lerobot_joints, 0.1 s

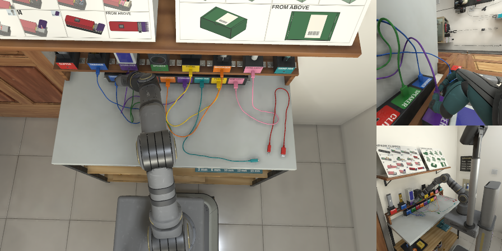R joints -7 44 5 88 -101 -30 13, 616 193 130, 66 3 -75, -9 100 -4, 3, tips 17 28 90, 15 48 92, 6 38 52. Torso joints 579. Base. Camera 117 -52 1145, 29 1 -96, 2 -100 0
{"j1.pos": -6.6, "j2.pos": 43.6, "j3.pos": 5.1, "j4.pos": 88.5, "j5.pos": -101.4, "j6.pos": -29.7, "j7.pos": 13.0, "grip.pos": 3, "thumb_x.pos": 16.8, "thumb_y.pos": 28.0, "thumb_z.pos": 90.5, "index_x.pos": 15.3, "index_y.pos": 48.0, "index_z.pos": 91.9, "middle_x.pos": 5.6, "middle_y.pos": 38.3, "middle_z.pos": 52.5, "t1.pos": 578.5, "forward.pos": 0.0, "left.pos": 0.0, "turn_left.pos": 0.0}

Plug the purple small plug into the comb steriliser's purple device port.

{"j1.pos": -7.3, "j2.pos": 44.5, "j3.pos": 4.0, "j4.pos": 86.4, "j5.pos": -103.6, "j6.pos": -30.7, "j7.pos": 15.3, "grip.pos": 0, "thumb_x.pos": 18.0, "thumb_y.pos": 42.6, "thumb_z.pos": 82.2, "index_x.pos": 18.5, "index_y.pos": 33.5, "index_z.pos": 82.2, "middle_x.pos": 5.6, "middle_y.pos": 37.8, "middle_z.pos": 52.8, "t1.pos": 578.5, "forward.pos": -0.1, "left.pos": 0.0, "turn_left.pos": 0.0}
